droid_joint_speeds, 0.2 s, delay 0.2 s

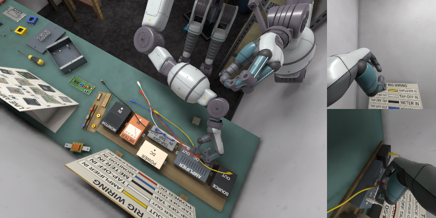R joints 65 9 -71 81 -4 -61 -9, 819 146 885, 72 -45 -53, 45 88 -13, 0, tips 25 44 133, 27 69 135, 9 56 79. L joints 50 29 -23 134 10 -64 62, 688 70 1310, 68 -51 -52, -69 -21 -70, 5, tips 24 -40 133, 27 -77 135, 8 -54 93. Torso joints 529. Base. Camera 908 -16 1650, -32 -9 -94, -33 94 3

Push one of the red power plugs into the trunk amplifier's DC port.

[-0.04, 0.00, -0.01, -0.03, -0.22, 0.09, 0.11, 1.00, 0.000, 0.000, 0.000, 0.000, 0.000, 0.000, 0.000, 0.000, 0.000, 0.00, 0.00, 0.00, 0.00, 0.00, 0.00, 0.00, 0.96, 0.000, 0.000, 0.000, 0.000, 0.000, 0.000, 0.000, 0.000, 0.000, 0.000, 0.000, 0.000, 0.00]
